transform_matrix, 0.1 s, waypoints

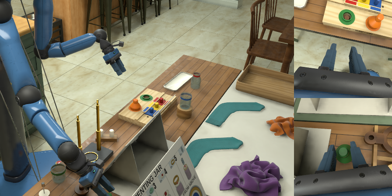R 650 -521 62, 67 2 -74, 2 -100 -1, 36. L 447 274 146, 58 -13 -80, -21 -98 0, 33. Base. Camera 1002 -1492 1133, -19 83 -53, 97 25 4
right matrix: 0.742 0.023 0.670 0.650 0.013 -1.000 0.020 -0.521 0.671 -0.006 -0.742 0.062; gripper: 0.036
left matrix: 0.783 -0.214 0.584 0.447 -0.171 -0.977 -0.129 0.274 0.598 0.001 -0.802 0.146; gripper: 0.033
base: 0.000 0.000 0.000

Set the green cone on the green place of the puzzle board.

right matrix: 0.745 0.028 0.667 0.652 0.022 -1.000 0.018 -0.521 0.667 0.001 -0.745 0.058
left matrix: 0.783 -0.214 0.584 0.447 -0.171 -0.977 -0.129 0.274 0.598 0.001 -0.801 0.145
base: 0.000 0.000 0.001
